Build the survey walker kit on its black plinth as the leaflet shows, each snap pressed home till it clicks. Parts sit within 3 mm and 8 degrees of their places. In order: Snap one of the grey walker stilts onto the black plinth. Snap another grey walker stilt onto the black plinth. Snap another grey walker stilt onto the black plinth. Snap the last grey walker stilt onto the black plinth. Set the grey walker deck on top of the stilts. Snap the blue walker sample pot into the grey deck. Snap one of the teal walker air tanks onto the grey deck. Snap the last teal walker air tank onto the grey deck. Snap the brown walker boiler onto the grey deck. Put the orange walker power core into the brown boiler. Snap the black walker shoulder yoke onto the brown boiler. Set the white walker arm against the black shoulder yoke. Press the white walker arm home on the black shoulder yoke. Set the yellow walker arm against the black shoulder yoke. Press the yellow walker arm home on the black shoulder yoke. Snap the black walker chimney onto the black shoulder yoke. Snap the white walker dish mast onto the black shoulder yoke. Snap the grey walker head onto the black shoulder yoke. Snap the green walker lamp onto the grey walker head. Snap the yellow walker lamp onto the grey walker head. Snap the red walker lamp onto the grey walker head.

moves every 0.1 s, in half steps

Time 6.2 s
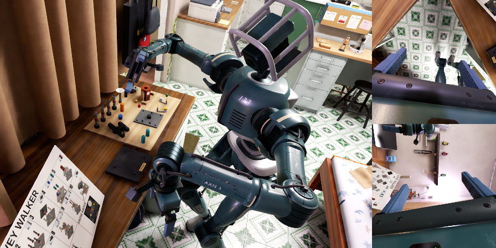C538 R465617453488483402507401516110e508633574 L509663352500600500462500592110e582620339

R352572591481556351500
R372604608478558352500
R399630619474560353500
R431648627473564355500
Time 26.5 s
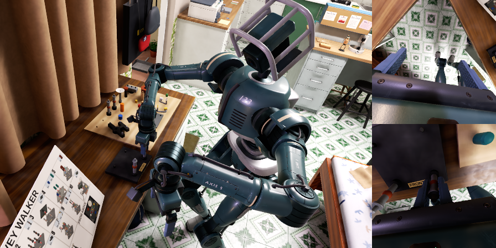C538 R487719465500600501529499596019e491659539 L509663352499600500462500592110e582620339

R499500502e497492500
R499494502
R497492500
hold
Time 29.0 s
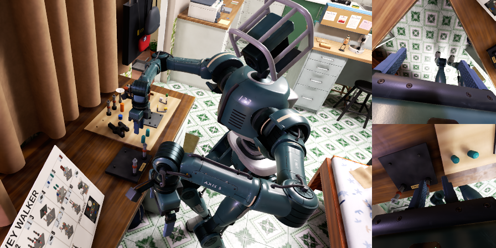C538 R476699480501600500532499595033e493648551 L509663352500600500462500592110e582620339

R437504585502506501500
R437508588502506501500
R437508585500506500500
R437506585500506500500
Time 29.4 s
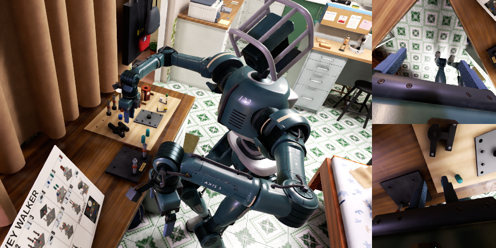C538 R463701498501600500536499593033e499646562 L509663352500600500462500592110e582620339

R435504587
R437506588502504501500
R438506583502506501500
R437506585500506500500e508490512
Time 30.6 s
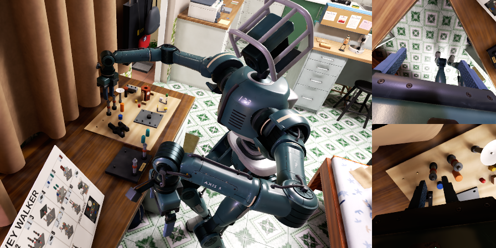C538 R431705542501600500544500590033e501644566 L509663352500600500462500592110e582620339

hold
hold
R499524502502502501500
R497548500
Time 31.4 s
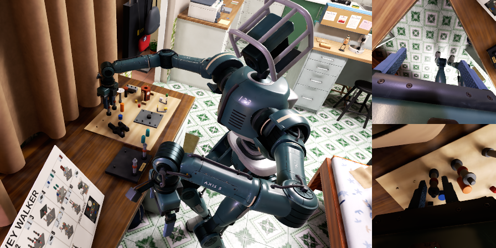C538 R430720542500600501545499589033e500649563 L509663352500600500462500592110e582620339

R500520500
hold
hold
R500500500500500500468
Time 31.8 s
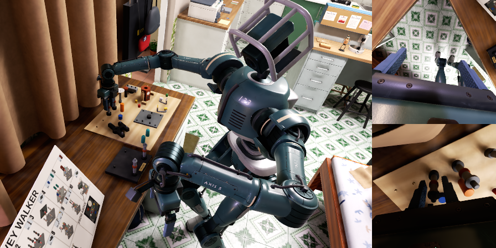C538 R430721542500600501545499589033e500650563 L509663352500600500462500592110e582620339

R500500500
hold
hold
hold
hold
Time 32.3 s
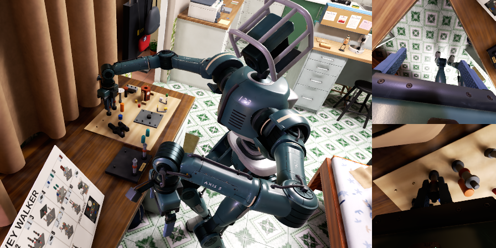C538 R430721542500600501545499589019e500650563 L509663352500600500462500592110e582620339

R500474500
R502452494
R508446468500502500500e502474507
R516454439500506500500
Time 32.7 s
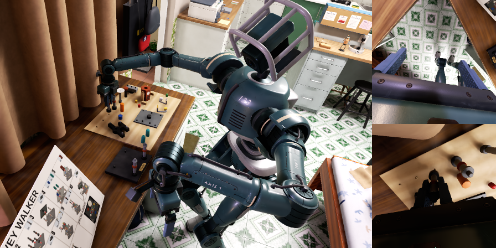C538 R431713539500600501545499589019e501647564 L509663352500600500462500593110e582620339

R524472416500510500500
R527488406500510500500
R526496400500510500500
R528498399500510500500
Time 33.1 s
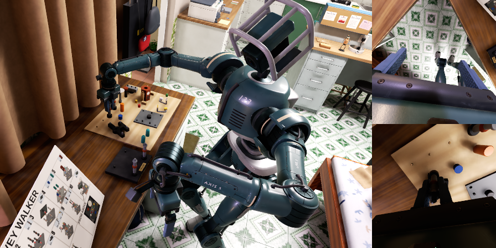C538 R436709520499600501552499586019e498647561 L509663352500600500462500592110e582620339

R528500399500510500500
R529500400498510499500e476506457
R528502402498512499500e473506450
R526502400500512500500e476508447
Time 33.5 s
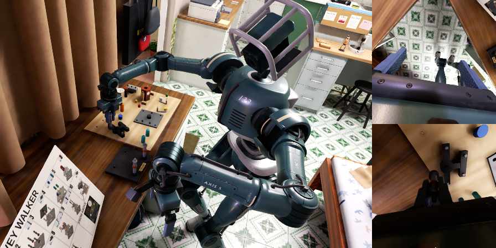C538 R442710498500600501558499581019e494649552 L509663352500600500462500592110e582620339

R526504400500510500500e475510439
R528504399500510500500e479512437
R528502402498510499500e480510432
R528502399498510499500e482508429
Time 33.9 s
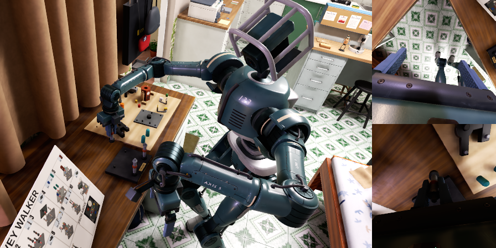C538 R448710476500600502565499576019e489651538 L509663352500600500462500592110e582620339

R526502400500510500500
R528502402500510500500
R526504408499510502500
R523508418499510502500
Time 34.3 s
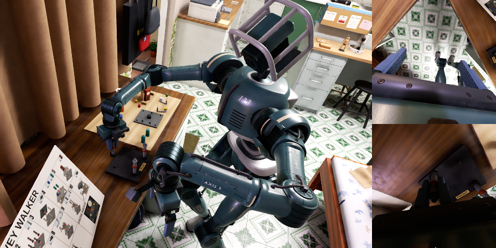C538 R454711455500600502570499571019e487653522 L509663352500600500462500592110e582620339

R514520444500506500500
R508528471
R503520490
R501508496
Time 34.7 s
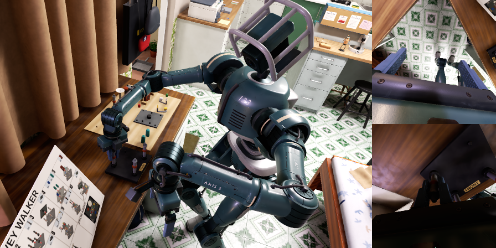C538 R456715447500600502572499569019e487655514 L509663352500600500462500592110e582620339

hold
R500500500
R500500500500502500500
hold
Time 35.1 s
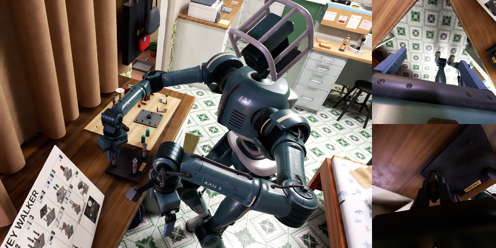C538 R456716447500600502573499569019e488656514 L509663352500600500462500592110e582620339

R502500501500500500500
R505498504
hold
hold
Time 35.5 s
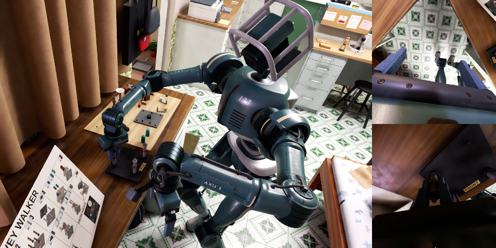C538 R457715447500600502573499569019e487656515 L509663352500600500462500592110e582620339

R500502500
R501506498
R501512498
R500518500
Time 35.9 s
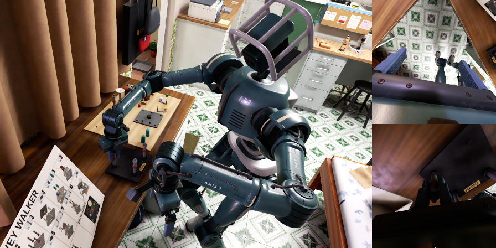C538 R457717447500600502573499569019e488656514 L509663352500600500462500592110e582620339

R500518500
hold
hold
hold
R502512501
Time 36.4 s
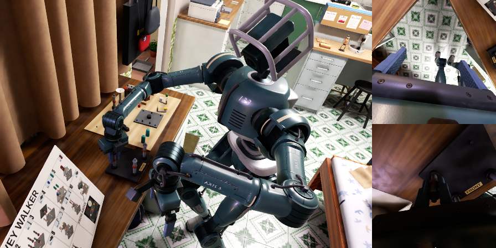C538 R457718447500600502572499569019e488657514 L509663352500600500462500592110e582620339

R502520501e502502501
R500524500
R499526502
R500518503
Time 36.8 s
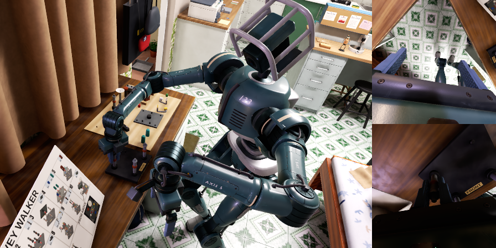C538 R457719447500600502572499569019e488657514 L509663352499600500462500592110e582620339

R500508503
R500500503
R500494500
R500492500
hold
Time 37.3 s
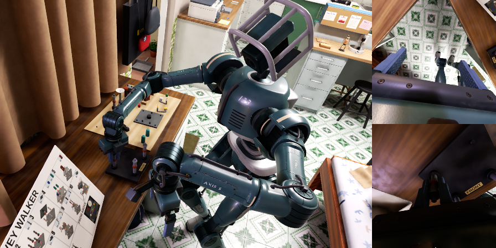C538 R457719447500600502573499569019e488657514 L509663351500600500462500592110e582620339

hold
R500496500
R500498500500500500510
R500498500500500500508
hold
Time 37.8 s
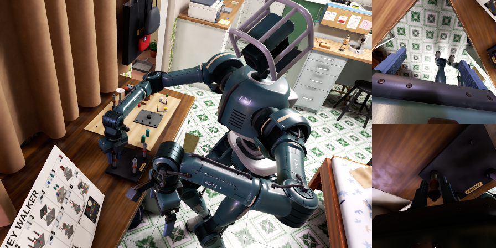C538 R457718447500600501573499569027e488657515 L509663352500600500462500592110e582620339

hold
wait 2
R502476501
R502446501
R498418506
